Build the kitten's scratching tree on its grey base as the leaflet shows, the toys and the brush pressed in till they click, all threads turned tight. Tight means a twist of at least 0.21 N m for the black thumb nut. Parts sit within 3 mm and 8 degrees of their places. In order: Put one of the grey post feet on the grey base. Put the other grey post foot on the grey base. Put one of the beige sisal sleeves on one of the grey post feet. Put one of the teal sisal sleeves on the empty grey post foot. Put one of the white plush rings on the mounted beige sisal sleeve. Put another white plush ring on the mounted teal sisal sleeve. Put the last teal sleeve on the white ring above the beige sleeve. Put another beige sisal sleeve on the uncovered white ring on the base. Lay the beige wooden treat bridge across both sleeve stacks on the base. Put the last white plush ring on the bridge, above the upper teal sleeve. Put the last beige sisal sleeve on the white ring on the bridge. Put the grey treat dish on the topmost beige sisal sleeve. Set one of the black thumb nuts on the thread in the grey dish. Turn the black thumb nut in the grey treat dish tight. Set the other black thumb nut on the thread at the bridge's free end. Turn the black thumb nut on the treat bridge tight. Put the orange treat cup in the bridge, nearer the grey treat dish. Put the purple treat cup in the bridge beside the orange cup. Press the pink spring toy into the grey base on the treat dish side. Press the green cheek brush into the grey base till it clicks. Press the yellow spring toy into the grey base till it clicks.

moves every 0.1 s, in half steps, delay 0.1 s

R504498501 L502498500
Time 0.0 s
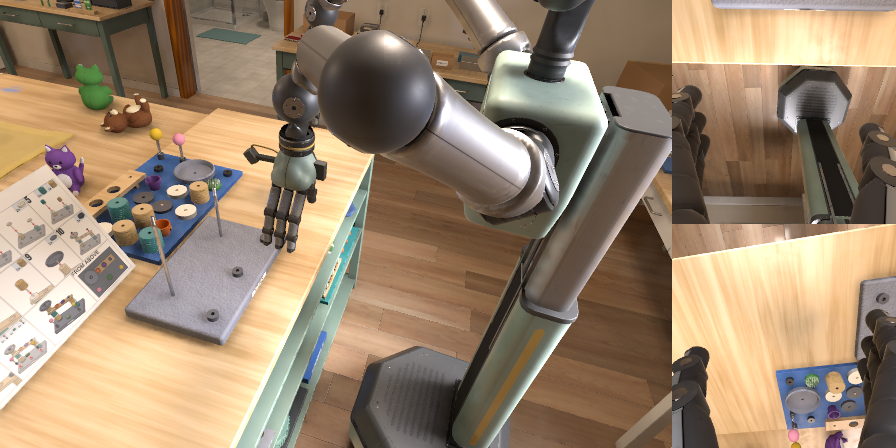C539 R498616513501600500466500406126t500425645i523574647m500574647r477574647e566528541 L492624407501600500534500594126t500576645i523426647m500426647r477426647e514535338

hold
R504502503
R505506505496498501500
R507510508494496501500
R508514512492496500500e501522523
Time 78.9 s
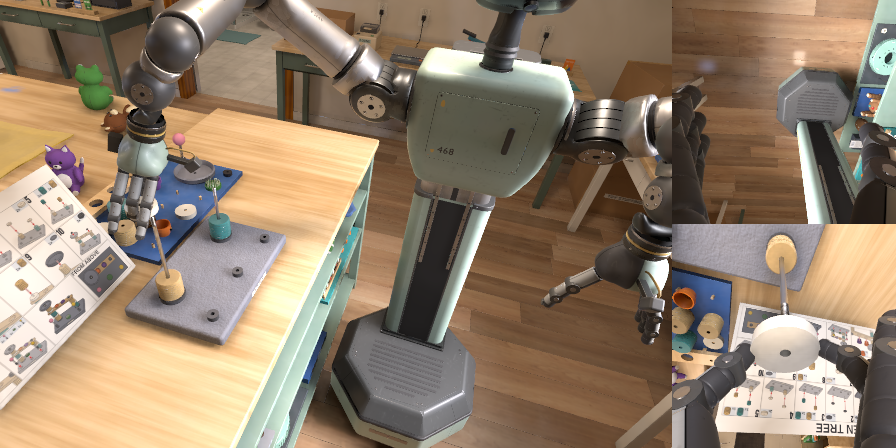C539 R420623410473596498506500400050t500467645i523584643m500534646r477578645e462538480 L621633364500600501405500531126t500576645i523426647m500426647r477426647e689543388

R512514501
R504514501
R502512502
hold
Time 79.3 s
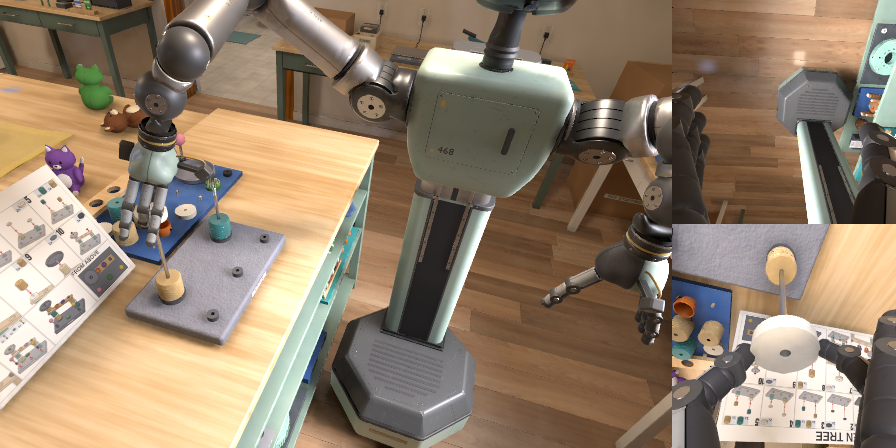C539 R422627410473596498506500400050t500467645i523584643m500534646r477578645e462539481 L621633364500600501405500531126t500576645i523426647m500426647r477426647e689543388

hold
hold
R502518502501500504500
R502540502500500508500
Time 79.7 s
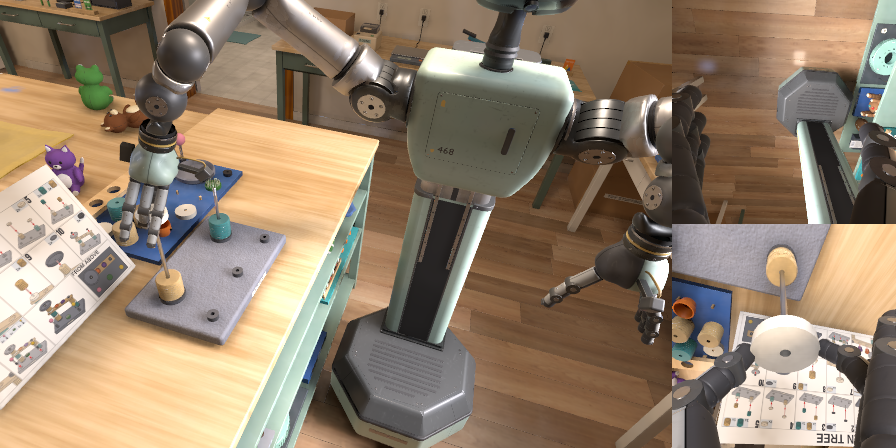C539 R422628410473596498506500400050t500467645i523584643m500534646r477578645e461539481 L621633364500600501405500531126t500576645i523426647m500426647r477426647e689543388

R504558503498500518500
R505566503498500530500
R507570504497500536500
R506572501497500534500
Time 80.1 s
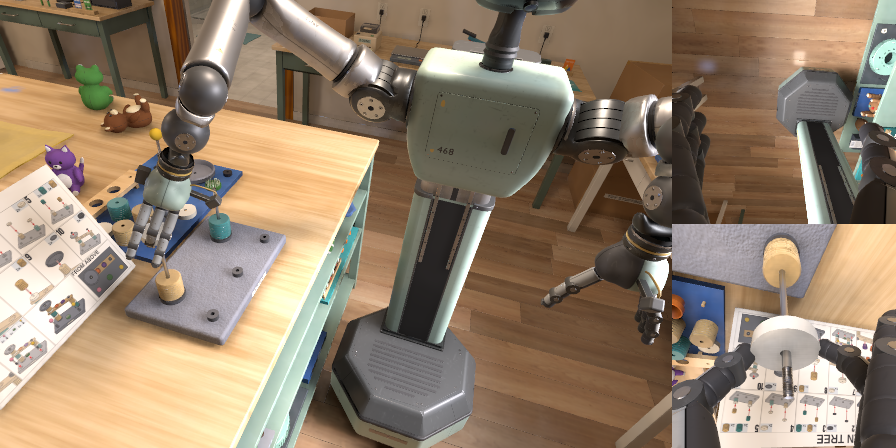C539 R422641410458591498506500400050t500467645i523584643m500534646r477578645e459542479 L621633364500600501405500531126t500576645i523426647m500426647r477426647e689543388

R504576501498500520500
R502582502
R500578502
R500572502
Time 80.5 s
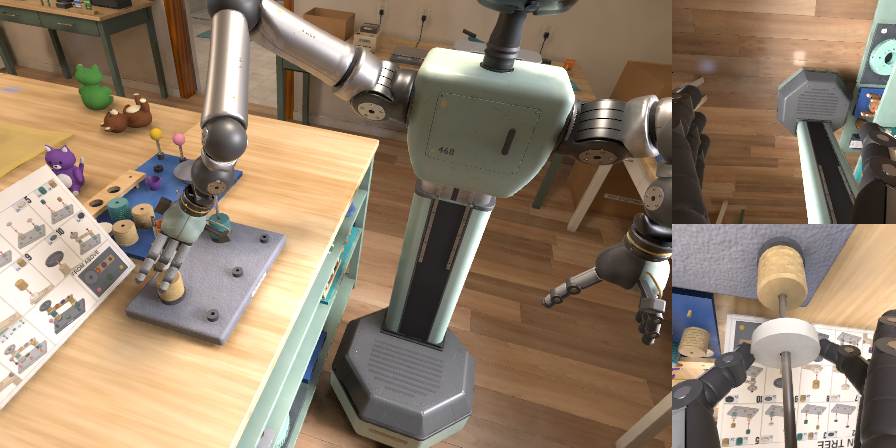C539 R423658410447585497506500400049t500467645i523584643m500534646r477578645e457548470 L621633364500600501405500531126t500576645i523426647m500426647r477426647e689543388

R502552502
R502532502
R502512502
hold
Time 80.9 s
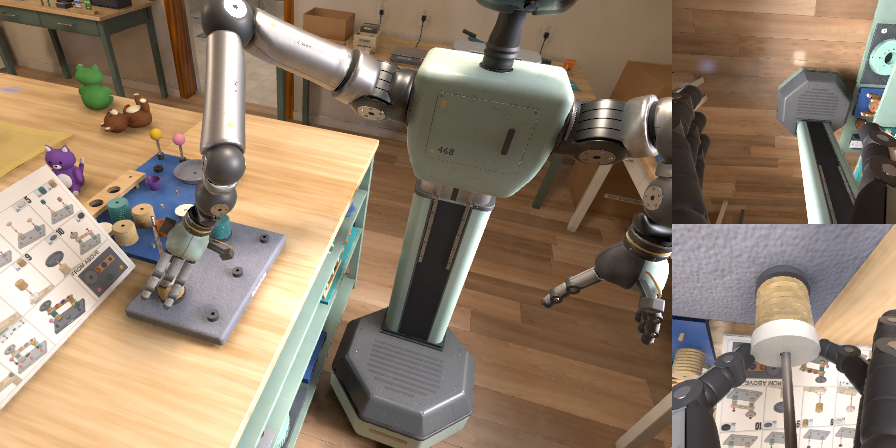C539 R423668410447585497506500400049t500467645i523584643m500534646r477578645e455554465 L621633364500600501405500531126t500576645i523426647m500426647r477426647e689543388

hold
Rt500504499i500503498m500493499
Rt500499500i500501500m500499500
Rm500501500
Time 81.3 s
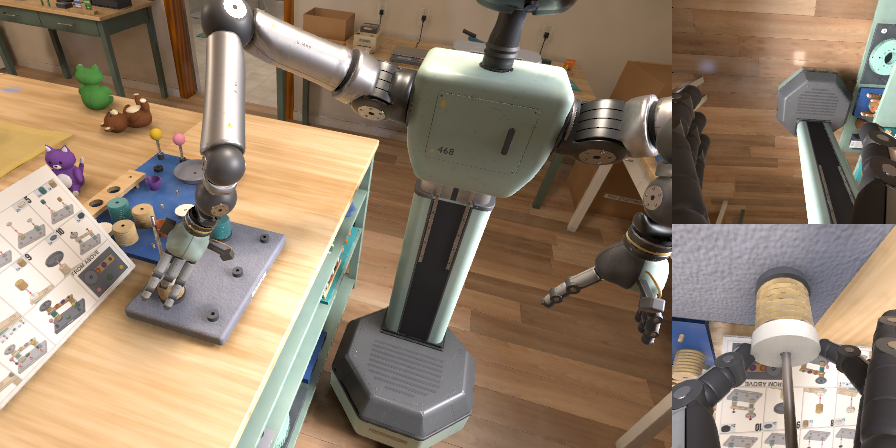C539 R423668410447585497506500400050t500467645i523583644m500534647r477578645e455554465 L621633364500600501405500531126t500576645i523426647m500426647r477426647e689543388

Rt500499500
Rt500499500m500501500
Rt500498500m500501500r500502499
Rt500493500i500504497m500505500r500506497
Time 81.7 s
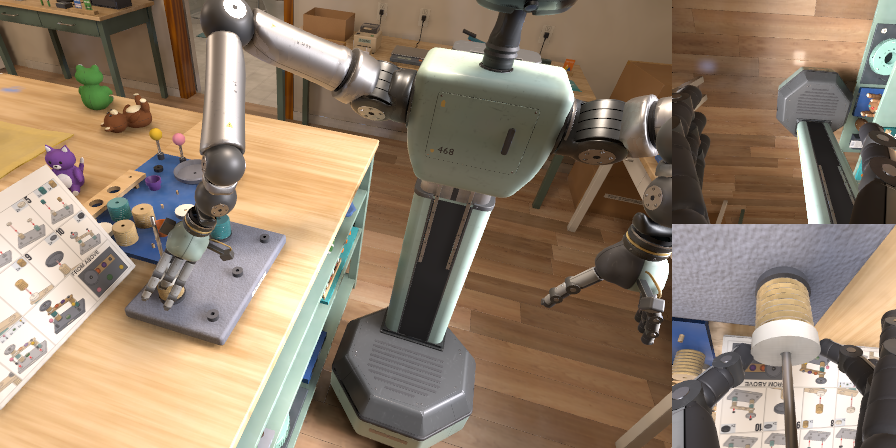C539 R423668410447585497506500400053t500465645i523584643m500536647r477578645e455554465 L621633364500600501405500531126t500576645i523426647m500426647r477426647e689543388

Rt500493500i500511493m500506500r500514492
Rm500504500r500514492
Ri500511492m500501500r500513491
Ri500509493r500512491
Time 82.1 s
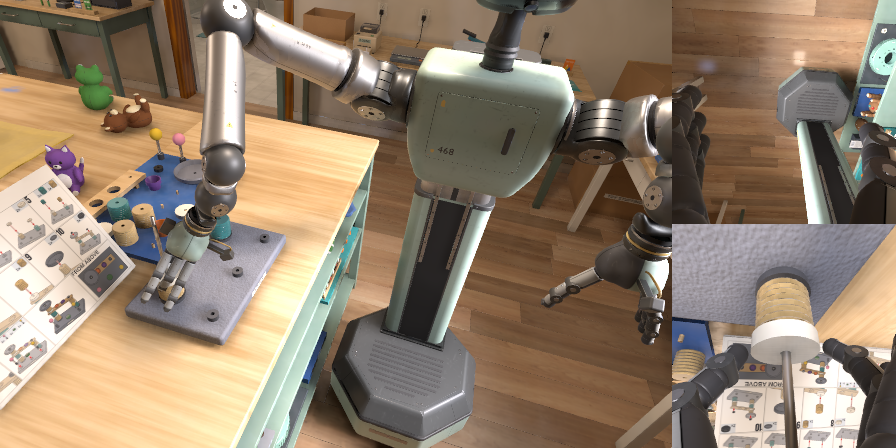C539 R423668410447585497506500400064t500459645i523593637m500541647r477591638e455554465 L621633364500600501405500531126t500576645i523426647m500426647r477426647e689543388

Ri500508494r500509493
Rr500507495
hold
Ri500502498
hold
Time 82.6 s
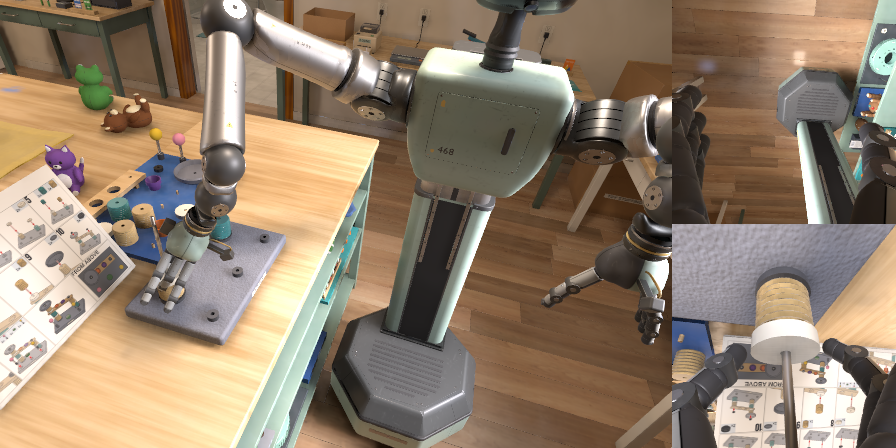C539 R423668410447585497506500400065t500458645i523601631m500541647r477602630e455554465 L621633364500600501405500531126t500576645i523426647m500426647r477426647e689543388

Rr500501499
hold
R505488503500498500500i500503497
R509472504
R521452508500492498500
R537432520501484496500e508464559
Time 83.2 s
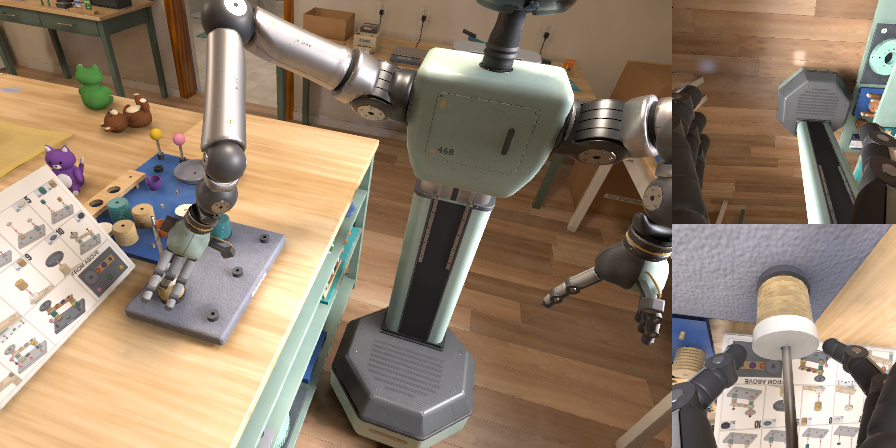C539 R423666410447585496507500400065t500458645i523601631m500541647r477601630e455553467 L621633364500600501405500531126t500576645i523426647m500426647r477426647e689543388

R538426534501478494500e499480592
R529436549502476492500
R521450556502474490500e504500609
R512460558504474491500e523476593
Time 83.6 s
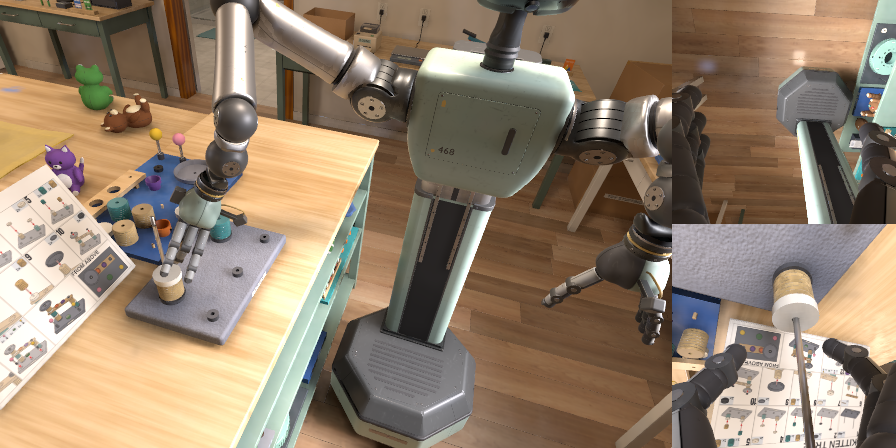C539 R430652417452587489522500403065t500458645i523601631m500541647r477601630e455549487 L621633364500600501405500531126t500576645i523426647m500426647r477426647e689543388

R506464560506472493500e542454582
R501466564506472493500e549458580
R495468573506470491500e551472590
R489472580506466489500e553482589
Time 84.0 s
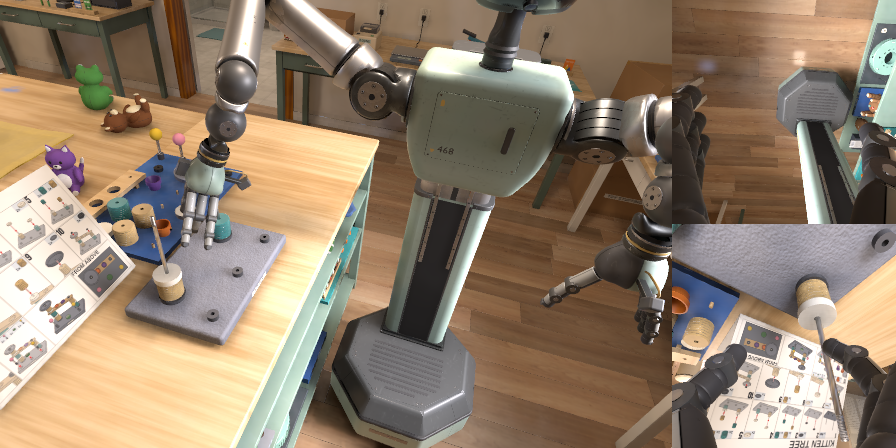C539 R432644429461590482542501409065t500458645i523601631m500541647r477601630e463542507 L621633364500600501405500531126t500576645i523426647m500426647r477426647e689543388

R486476579506464489500e552484574
R482480578508464489500e549484557
R480484574508464489500
R479486571510464492500e527502538
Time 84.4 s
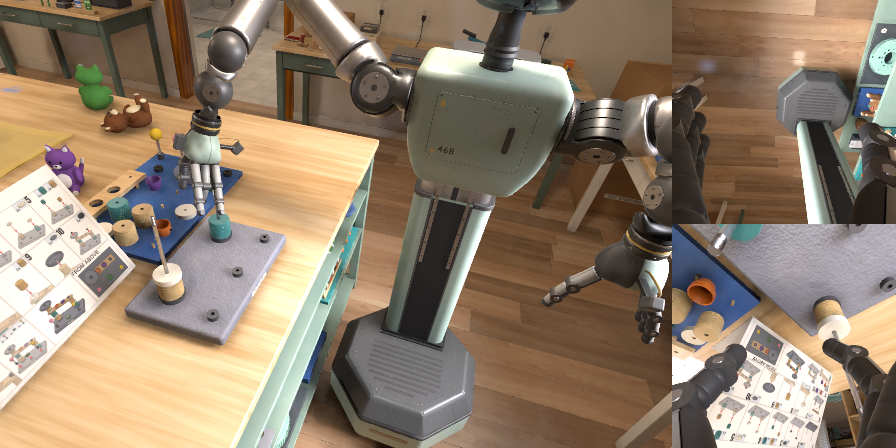C539 R429639446474594478564500423065t500458645i523601631m500541647r477601631e475538524 L621632364500600501405500531126t500576645i523426647m500426647r477426647e689543388

R477488573510464492500e516510532
R475494572510464492500e511502517
R472500574511464494500
R471504571513464495500
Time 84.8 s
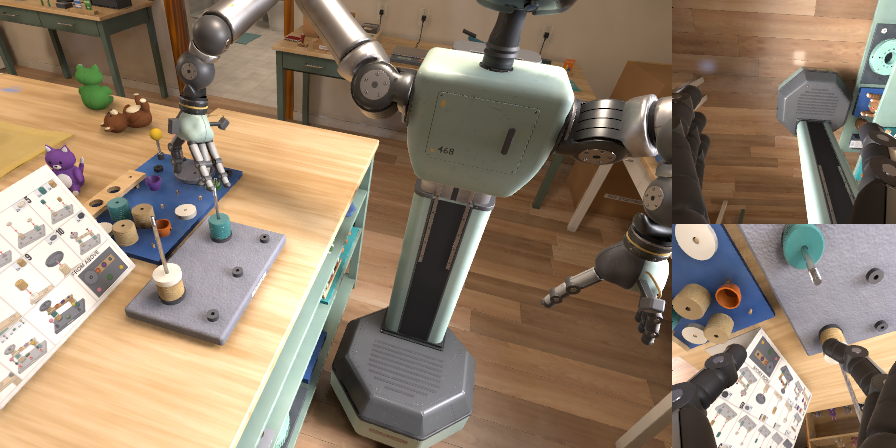C539 R424637461486597479583499444065t500458645i523601631m500541647r477601631e480539531 L621633364500600501405500531126t500576645i523426647m500426647r477426647e689543388

R470512567513464495500
R468524567513464497500
R467538560513466499500
R466552556513464499500
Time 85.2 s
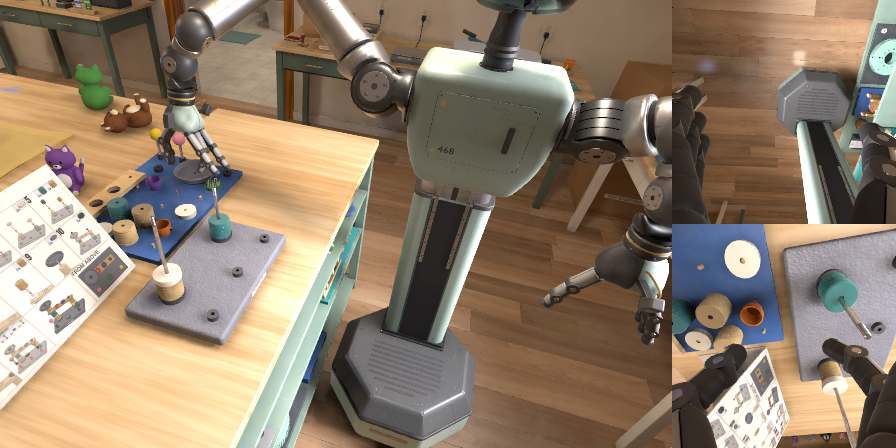C539 R418640476495599485595500468065t500458645i523601631m500541647r477601631e479536527 L621633364500600501405500531126t500576645i523426647m500426647r477426647e689543388

R466570544513464499500
R471584533513466499500
R477594524512466501500
R485592515510472502500
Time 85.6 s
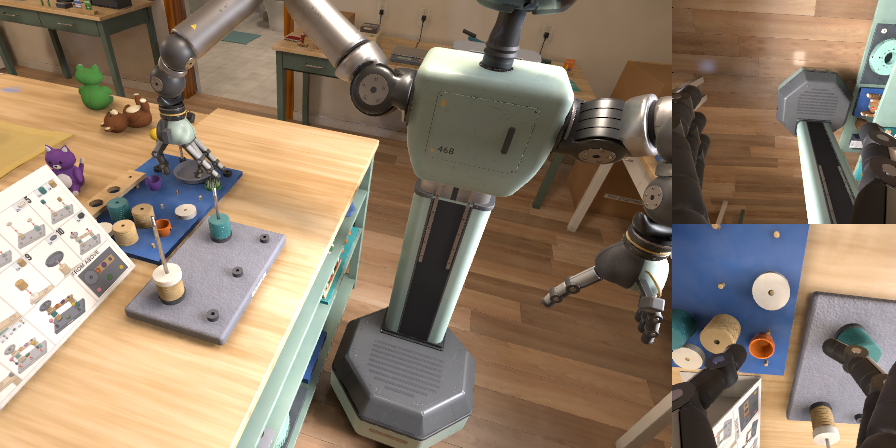C539 R410655486500600494600499494065t500458645i523601631m500541647r477601631e469541520 L621633364500600501405500531126t500576645i523426647m500426647r477426647e689543388

R494576509508480502500
R499550504505488503500
R502520500502494502500
R504504501
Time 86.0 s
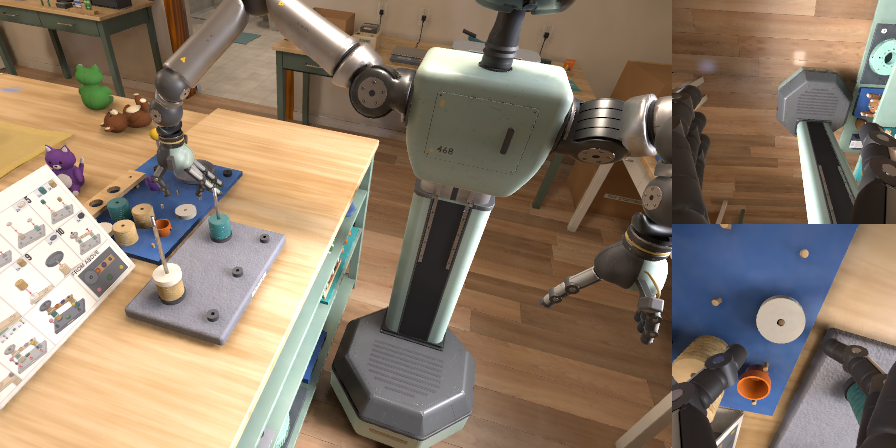C539 R407671488500600500599500510065t500458645i523601631m500541647r477601631e461550515 L621633364500600501405500531126t500576645i523426647m500426647r477426647e689543388

hold
hold
R500520502
R499542504
